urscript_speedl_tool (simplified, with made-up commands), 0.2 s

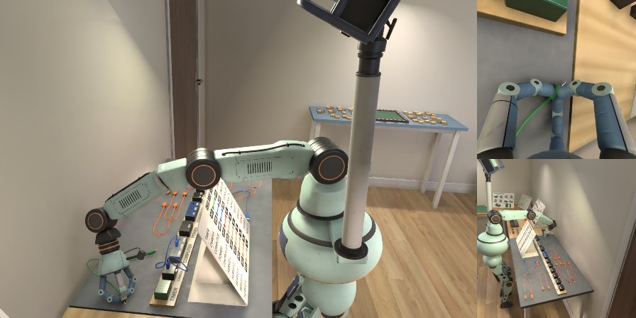R -315 837 799, 31 84 -44, -51 -25 -82, 9, tips 0 -13 132, 9 5 130, -11 8 132. Base. Camera 843, 2 41 91, 100 -4 0

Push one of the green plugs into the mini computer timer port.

speedl(in_tool([0.000, 0.000, 0.000, 0.00, 0.00, 0.00]), a=5)
rq_move(255)
set_thumb([0.000, 0.005, -0.006])
set_index([0.000, 0.000, 0.000])
set_middle([0.006, -0.005, -0.005])
set_base([0.000, 0.000, 0.00])
